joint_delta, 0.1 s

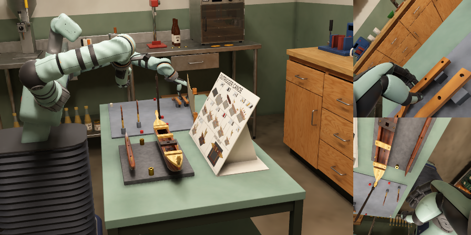R joints 67 124 -41 91 -59 124 -94, 404 -385 318, 31 93 -20, -42 -5 -90, 20, tips 13 23 105, 20 55 105, 5 56 105. L joints 104 55 -92 68 -118 56 -149, 737 223 44, 0 0 -100, -100 1 0, 15, tips 13 -26 105, 20 -53 106, 6 -54 105. Torso joints 131. Base. Camera 305 -1783 626, 18 93 -32, 98 -20 -5

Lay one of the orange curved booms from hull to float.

R500500500500500500500501t500500500m500500500 L500500500500500500500485t500494500i500506500m500505500 B500500500
